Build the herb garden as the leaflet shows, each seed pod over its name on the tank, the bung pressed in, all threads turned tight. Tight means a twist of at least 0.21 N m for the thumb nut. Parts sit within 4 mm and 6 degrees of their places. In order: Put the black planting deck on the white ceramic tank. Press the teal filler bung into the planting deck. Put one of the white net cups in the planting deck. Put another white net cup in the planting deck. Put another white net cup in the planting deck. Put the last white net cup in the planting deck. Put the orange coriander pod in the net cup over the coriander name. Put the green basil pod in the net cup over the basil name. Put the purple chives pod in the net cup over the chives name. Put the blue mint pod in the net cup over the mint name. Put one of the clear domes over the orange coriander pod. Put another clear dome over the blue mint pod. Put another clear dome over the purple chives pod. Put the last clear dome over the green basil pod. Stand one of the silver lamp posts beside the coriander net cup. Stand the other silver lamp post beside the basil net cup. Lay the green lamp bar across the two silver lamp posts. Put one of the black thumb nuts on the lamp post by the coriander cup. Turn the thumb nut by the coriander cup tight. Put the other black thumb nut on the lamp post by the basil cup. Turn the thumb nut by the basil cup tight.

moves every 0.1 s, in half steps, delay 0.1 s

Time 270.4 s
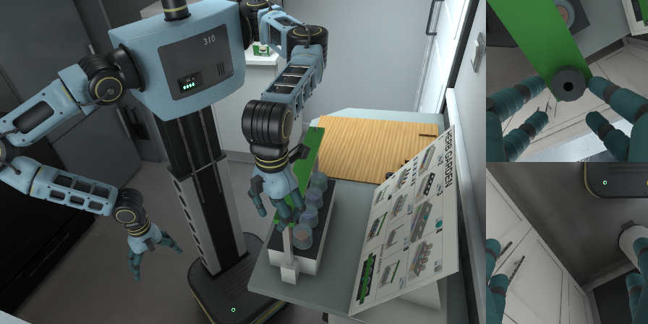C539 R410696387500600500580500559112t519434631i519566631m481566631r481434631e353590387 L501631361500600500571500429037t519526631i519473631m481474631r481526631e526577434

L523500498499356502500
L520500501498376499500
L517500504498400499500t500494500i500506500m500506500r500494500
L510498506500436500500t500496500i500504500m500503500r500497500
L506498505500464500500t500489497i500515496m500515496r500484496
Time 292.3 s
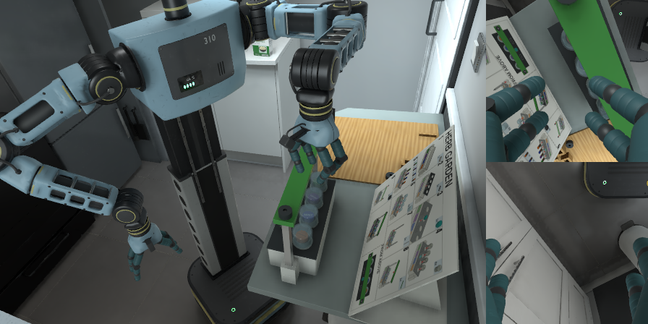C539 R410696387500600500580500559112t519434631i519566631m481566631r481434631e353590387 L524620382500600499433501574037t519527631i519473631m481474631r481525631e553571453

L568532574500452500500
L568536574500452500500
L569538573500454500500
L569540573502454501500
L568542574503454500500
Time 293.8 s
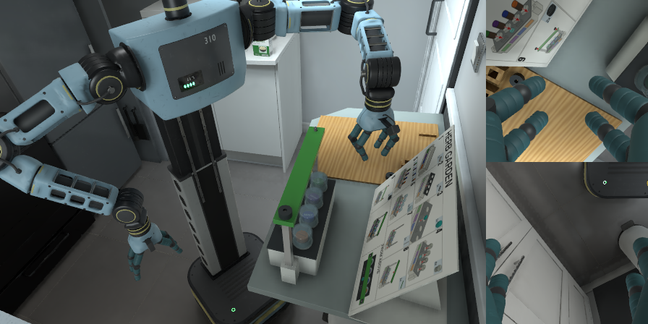C539 R410696387500600500580500559112t519434631i519566631m481566631r481434631e353590387 L568649427500600500403500478037t519527631i519474631m481474631r481526631e569582502

L568564571500454500500
L566564570500456500500
L559560564500460497500
L548554555500466497500
L533544539500474497500
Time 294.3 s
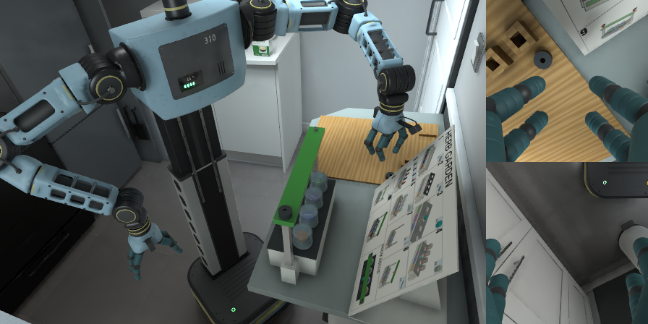C539 R410696387500600500580500559112t519434631i519566631m481566631r481434631e353590387 L583662441499600500415500447037t519527631i519474631m481474631r481526631e568584513

L520532525500484500500
L509518511500492500500
L503506505
hold
hold
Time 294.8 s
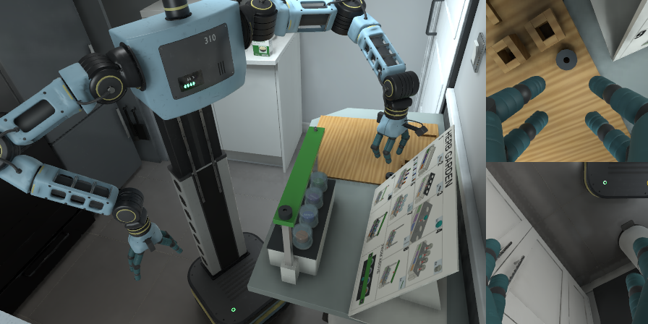C539 R410696387500600500580500559112t519434631i519566631m481566631r481434631e353590387 L588669446500600500422500437037t519527631i519474631m481474631r481526631e567585514

hold
hold
L497500500
L497500497
hold
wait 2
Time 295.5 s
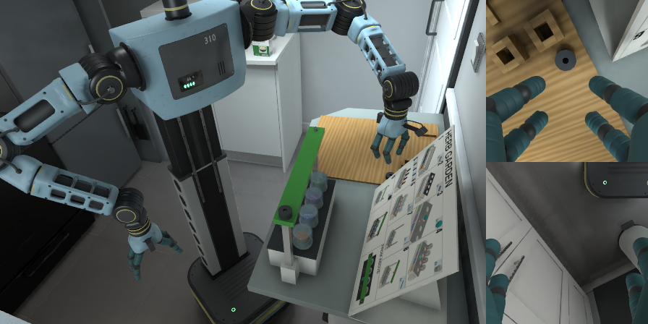C539 R410696387500600500580500559112t519434631i519566631m481566631r481434631e353590387 L587669446500600500422500437037t519527631i519474631m481474631r481526631e567585514

hold
L499508502500494500500
L499518502500488500500
L499532502500478500500
L500540500500472500500
L498538499498472499500
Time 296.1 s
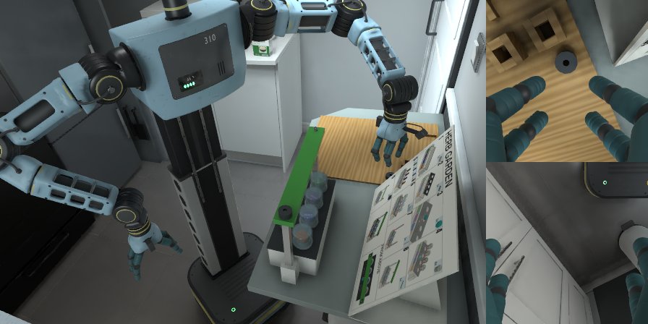C539 R410696387500600500580500559112t519434631i519566631m481566631r481434631e353590387 L587672446500600500428500431037t519527631i519474631m481474631r481526631e567586513

L497534500498480499500
L499532502498488499500
L499538502
L499546502
L499550502
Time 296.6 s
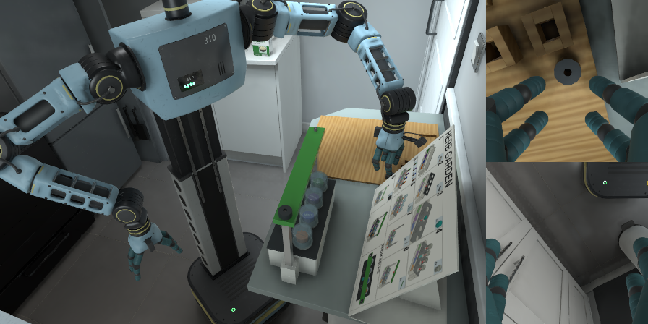C539 R410696387500600500580500559112t519434631i519566631m481566631r481434631e353590387 L587680445500600500437500423037t519527631i519474631m481474631r481526631e567589511

L499544502
L499532502
hold
hold
hold
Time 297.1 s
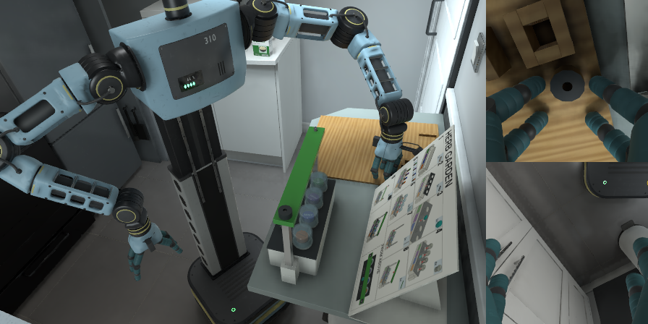C539 R410696387500600500580500559112t519434631i519566631m481566631r481434631e353590387 L587688445500600500437500423037t519527631i519474631m481474631r481526631e567593507

Lt499494500i500506500m500506500r500495500
Lt499495499i500505499m500505499r500496499
Lt500484495i500522493m500523492r500478493
Lt500495500i500504500m500505500r500496500
Lt500502501i500498501m500502502r500498502
Lt500498500i500505500m500499502r500501502
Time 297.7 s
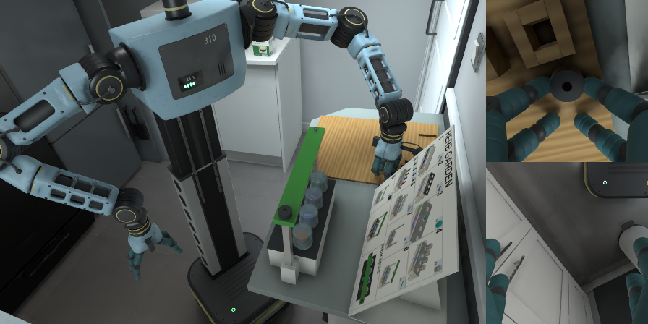C539 R410696387500600500580500559112t519434631i519566631m481566631r481434631e353590387 L587688445500600500437500423024t519520630i519480630m481486628r481515628e567593508

Lt500483493i500527489m500521490r500478490
Lt500470484i500543473m500538473r500461473
Lt500466479i500547464m500539466r500460466
Lt500468481m500532472r500468472
Lt500467481i500549462m500533471r500467471
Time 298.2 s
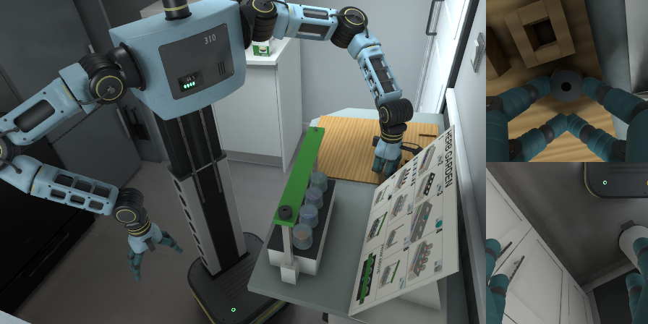C539 R410696387500600500580500559112t519434631i519566631m481566631r481434631e353590387 L587688445500600500437500423022t519518629i519480631m481496626r481505626e567593508

hold
hold
L497486500500498500500
L493468496500494500500
L482440487500484500500e505474510
L469418478500474500500
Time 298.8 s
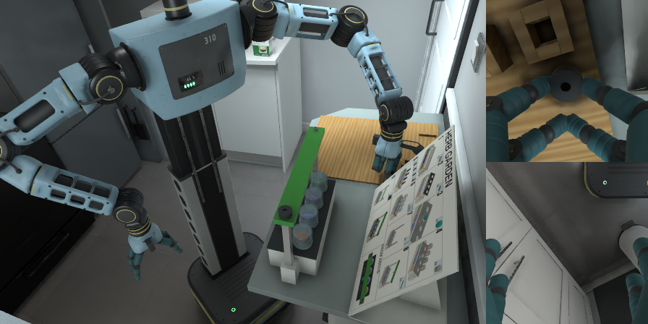C539 R410696387500600500580500559112t519434631i519566631m481566631r481434631e353590387 L587685445500600500438500421021t519518629i519480631m481496626r481505626e567592508

L455404472500464500500
L448402468500458500500
L444406467502454501500
L442410469502454501500
L441416470502452501500
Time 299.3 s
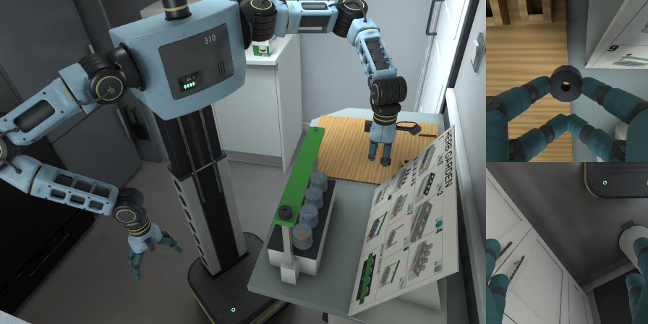C539 R410696387500600500580500559112t519434631i519566631m481566631r481434631e353590387 L577666439501600500462500407021t519518629i519480631m481496626r481505626e568586511

L441420473500452500500
L440424475500452500500
L439426479500454500500
L439428482500454503500t500468482
L439430485500452503500
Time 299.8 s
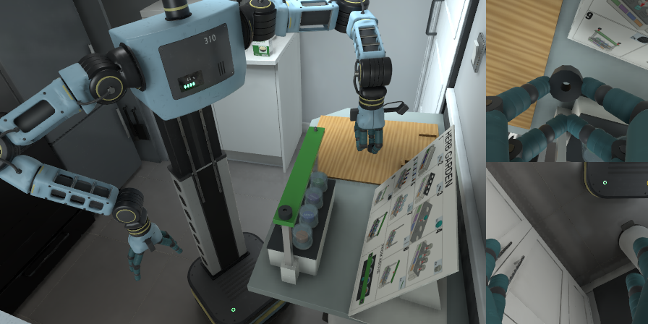C539 R410696387500600500580500559112t519434631i519566631m481566631r481434631e353590387 L566651433501600500493500400021t519518629i519480631m481496626r481505626e569583509

L439432488502452501500e506478481
L440434490500452500500e504480477
L438436492500454500500
L437438493500454500500
L436440498502452501500
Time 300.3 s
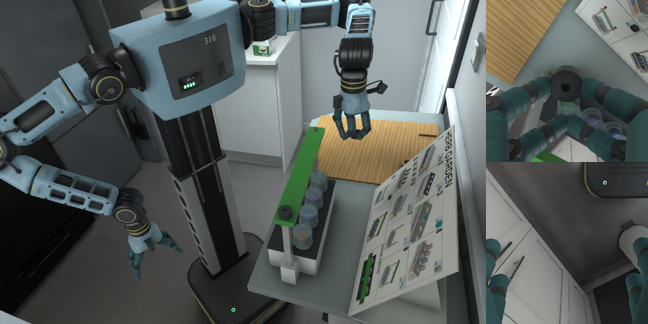C539 R410696387500600500580500559112t519434631i519566631m481566631r481434631e353590387 L552635430501600500531499405021t519518629i519480631m481496626r481505626e569579505

L435442499502452501500
L436446503500452503500
L436450503499454502500
L435454508499454502500
L437460509500454500500t500468483i500549461
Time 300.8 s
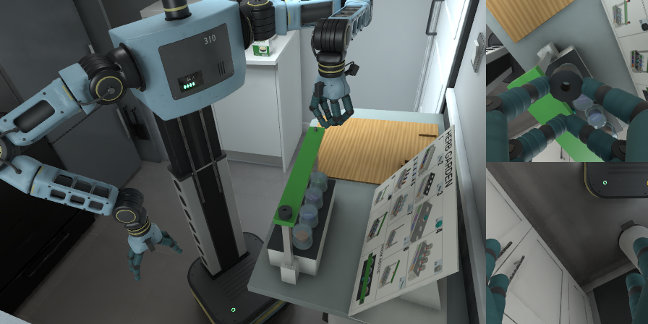C539 R410696387500600500580500559112t519434631i519566631m481566631r481434631e353590387 L540624430501600500559499419021t519518629i519480631m481496626r481505626e570576500

L441472510502458501500
L451486511502464501500
L464500508502476501500
L479510506500484500500
L490512505
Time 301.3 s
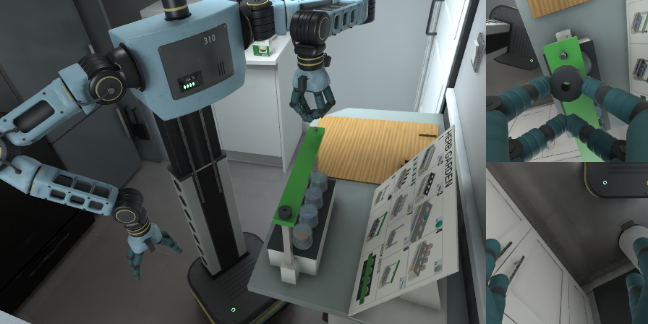C539 R410696387500600500580500559112t519434631i519566631m481566631r481434631e353590387 L528619432501600500580500440021t519518629i519480631m481496626r481505626e570574494

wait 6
L500500503i500549460
hold
hold
L505504510
L508510515
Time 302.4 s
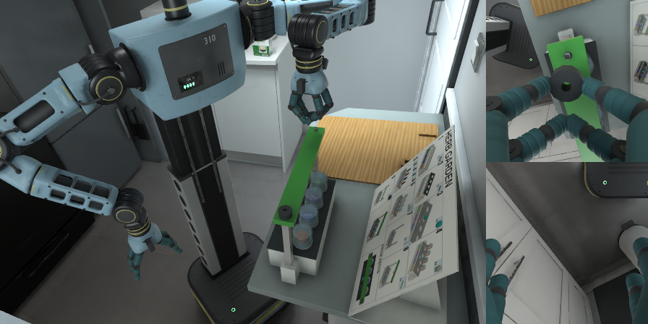C539 R410696387500600500580500559112t519434631i519566631m481566631r481434631e353590387 L527621432501600500581500442021t519518629i519480631m481496626r481505626e570575494

L511520518
L511526518
L507530514
L503530508
L499526504
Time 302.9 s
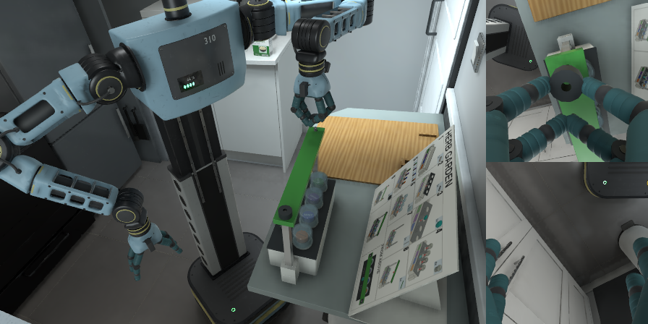C539 R410696387500600500580500559112t519434631i519566631m481566631r481434631e353590387 L529625434501600500581500442021t519518629i519480631m481496626r481505626e570577498

L499520502
L499516502
L500516503
L500514503
L500510503
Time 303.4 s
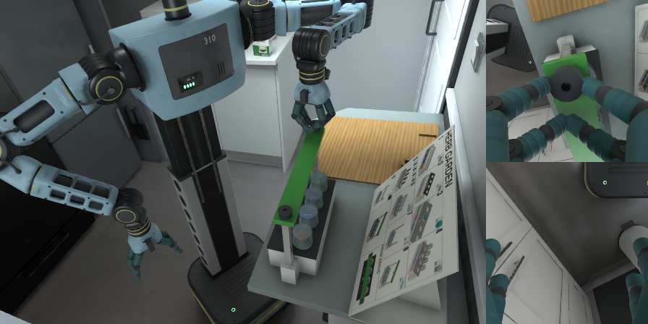C539 R410696387500600500580500559112t519434631i519566631m481566631r481434631e353590387 L529629434501600500581500442021t519518629i519480631m481496626r481505626e570579499

L500506503
hold
hold
L496500507500530500500e502490504
L492500509499564502500
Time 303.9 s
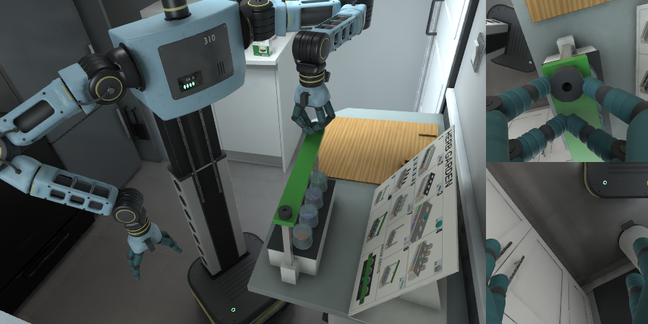C539 R410696387500600500580500559112t519434631i519566631m481566631r481434631e353590387 L529631435501600500581500441021t519519630i519481630m481496626r481505626e570579499

L490502515499602502500
L490502521500626500500
L492502525500640500500
L496502526500646500500
L501502527500648500500
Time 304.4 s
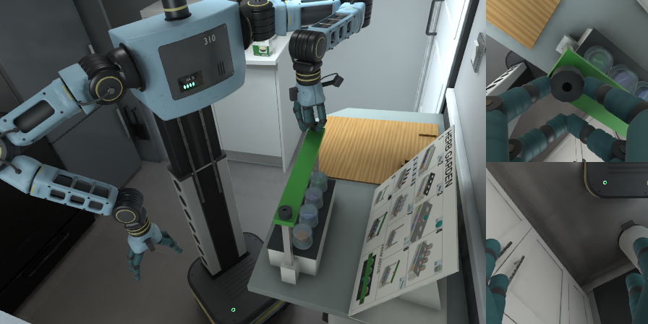C539 R410696387500600500580500559112t519434631i519566631m481566631r481434631e353590387 L527631438501600500514500401021t519519630i519481630m481496626r481505626e570578500

L505502525500648500500
L509502523500648500500e498492530
L513502522502648501500
L517502517502648501500
L519500514502648501500
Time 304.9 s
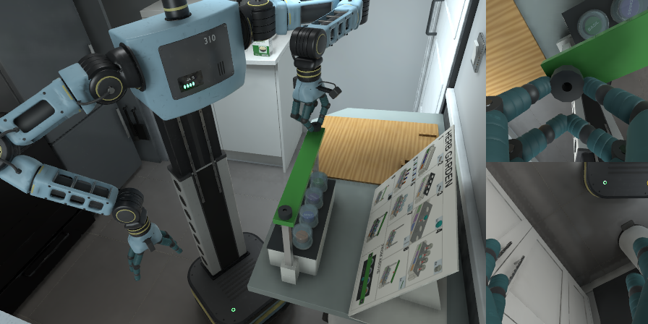C539 R410696387500600500580500559112t519434631i519566631m481566631r481434631e353590387 L529631442501600500420501441021t519519630i519481630m481496626r481505626e569578506

L522502508500648503500
L523502504502646501500
L523502498500646500500
L521502494500646500500
L519502490500648500500e500496494
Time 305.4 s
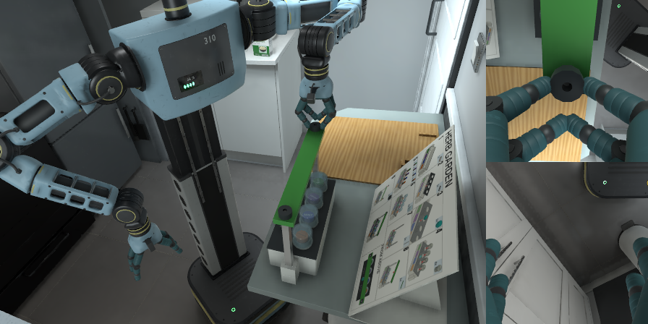C539 R410696387500600500580500559112t519434631i519566631m481566631r481434631e353590387 L534631443501600500410501543021t519519630i519481630m481496626r481505626e569578510

L515502486502648501500e504492493
L512502484502648501500e503496484
L508502481500644500500e503500481
L504502483500624500500
L500502487500600500500
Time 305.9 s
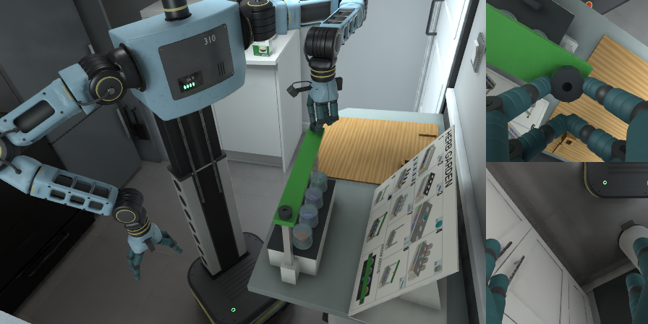C539 R410696387500600500580500559112t519434631i519566631m481566631r481434631e353590387 L536631439500600500494500600021t519519630i519481630m481496626r481505626e569577509

L498502493501562498500
hold
hold
L500502503500502500500
hold
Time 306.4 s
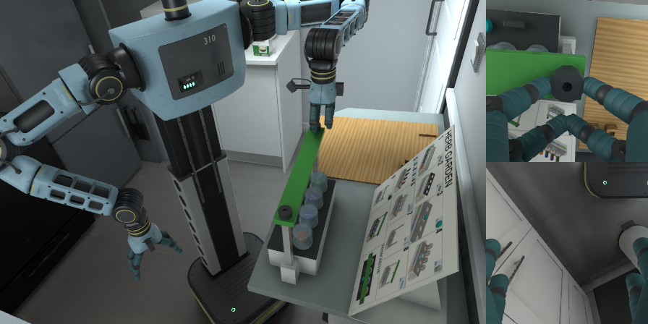C539 R410696387500600500580500559112t519434631i519566631m481566631r481434631e353590387 L536631437500600500530500596021t519519630i519481630m481496626r481505626e569578506

hold
hold
L500502503500502500500t500482493i500530484m500519488r500481488
L500502503500506500500t500499500i500499500m500501500r500501500
Lt500502500i500498500m500498500r500502500
L499500504501498498500t500504500i500496500m500496500r500504500
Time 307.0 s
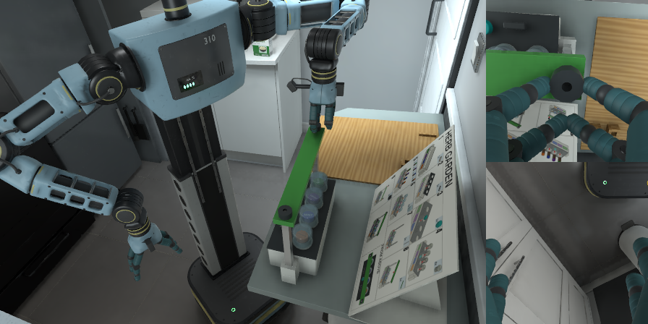C539 R410696387500600500580500559112t519434631i519566631m481566631r481434631e353590387 L536631437499600500532500595025t519520630i519479631m481495627r481507627e569578506

L501500508501468498500t500507500i500494500m500487502r500511502
L500500513498436499500t500508500i500494500m500485503r500514503
L500500518498398499500t500503501i500497501m500485504r500514504
L496498523500374500500m500490503r500510503
L492498525500358500500m500493502r500507502
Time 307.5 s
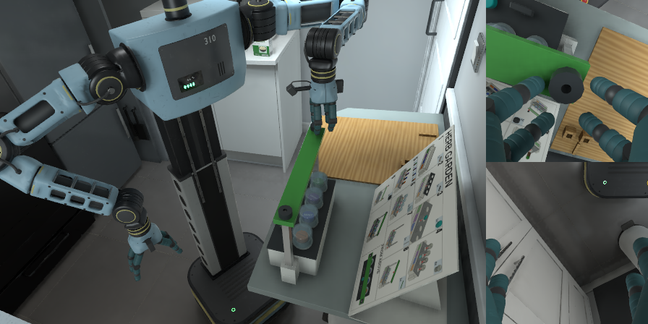C539 R410696387500600500580500559112t519434631i519566631m481566631r481434631e353590387 L536631439500600500493500600039t519527631i519473631m481479630r481521630e569578508

L488498524500354500500i500501500e498494517
L484500518500352500500
L481500516500350500500
L478500510500350500500
L476498506500350500500
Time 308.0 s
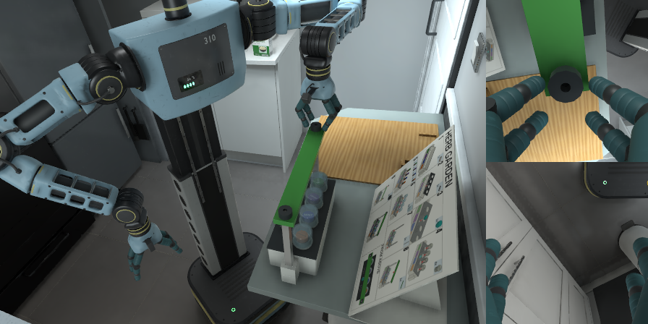C539 R410696387500600500580500559112t519434631i519566631m481566631r481434631e353590387 L534631443500600500409500541037t519526631i519473631m481474631r481526631e569578511

L475498502500352500500
L476498498500352500500e504498480
L478500492500352500500e505494475
L482500487500350500500
L485500484500350500500
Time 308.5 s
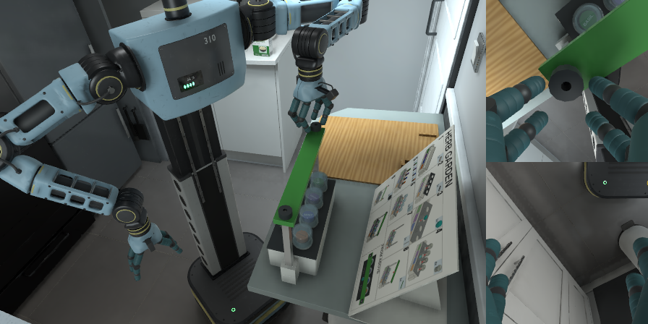C539 R410696387500600500580500559112t519434631i519566631m481566631r481434631e353590387 L529631442500600500422500438037t519526631i519473631m481474631r481526631e569578507

L489498482500350500500
L494498479500352500500
L500498479498352499500
L504498480498352499500
L508500481498350499500e502494486
